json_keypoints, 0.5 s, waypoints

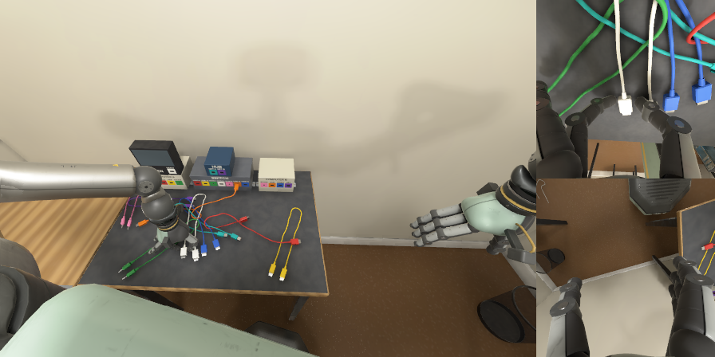R 424 -330 276, 0 0 -100, 0 100 0, 126, tips 0 -75 145, 23 74 147, 0 74 147, -23 74 147. L 333 377 18, -8 -2 -100, 24 -97 0, 26, tips 0 23 144, 23 -102 129, 0 -21 146, -23 -101 130. Base. Camera 130 20 700, 64 17 -75, 25 -97 0
{"right": {"points": [424.1, -329.7, 395.7, 423.9, -402.9, 275.7, 424.0, -256.8, 275.6], "thumb": [0.0, -75.3, 145.1], "index": [23.0, 73.7, 146.7], "middle": [0.0, 73.7, 146.7], "ring": [-23.0, 73.7, 146.7]}, "left": {"points": [342.7, 379.6, 137.4, 338.9, 354.8, 17.8, 328.0, 399.5, 17.8], "thumb": [0.0, 22.6, 144.4], "index": [23.0, -102.5, 129.1], "middle": [0.0, -21.0, 146.3], "ring": [-23.0, -101.3, 130.4]}, "base": [0.0, 0.0, 0.000]}

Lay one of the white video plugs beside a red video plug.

{"right": {"points": [423.9, -329.5, 395.8, 423.8, -402.6, 275.8, 423.9, -256.5, 275.7], "index": [23.0, 73.6, 146.8], "middle": [0.0, 73.6, 146.8], "ring": [-23.0, 73.6, 146.8]}, "left": {"points": [343.3, 379.9, 131.5, 337.5, 363.2, 11.9, 330.6, 391.6, 11.9], "thumb": [0.0, 18.5, 144.7], "index": [23.0, -102.5, 129.0], "middle": [0.0, -17.5, 146.3], "ring": [-23.0, -103.2, 128.5]}, "base": [-0.1, 0.1, 0.000]}
